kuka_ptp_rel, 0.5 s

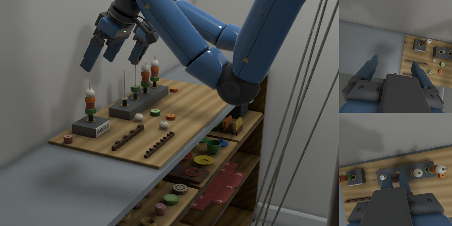R joints 14 11 102 1 -84 -1, 589 -335 193, 47 -10 -88, -21 -98 0, 22. L joints -12 13 122 0 -105 0, 550 118 308, 49 -10 -87, -21 -98 0, 94. Torso joints 803. Base. Camera 108 1289 651, 20 -91 -36, -97 -22 2

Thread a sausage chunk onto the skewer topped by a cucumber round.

R: PTP_REL {A1 -0.09, A2 -1.49, A3 -6.75, A4 -0.01, A5 8.17, A6 -0.03}
R: GRIP(20.0)
L: PTP_REL {A1 -0.04, A2 0.13, A3 -0.27, A4 -0.03, A5 0.07, A6 0.02}
